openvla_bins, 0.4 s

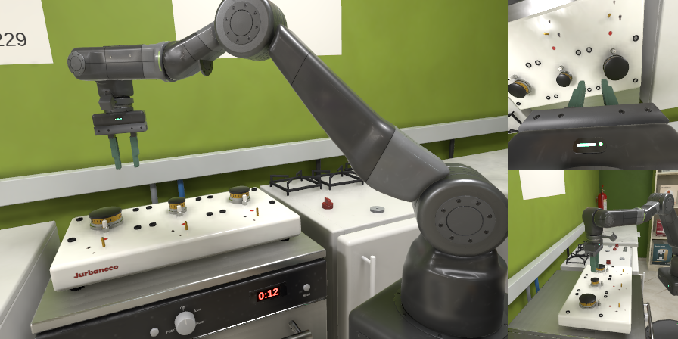R -305 -16 796, 6 97 23, -97 11 -20, 30. Base. Camera 1215, -7 -97 -23

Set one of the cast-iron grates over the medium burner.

189 99 182 129 150 134 70 128 128 128
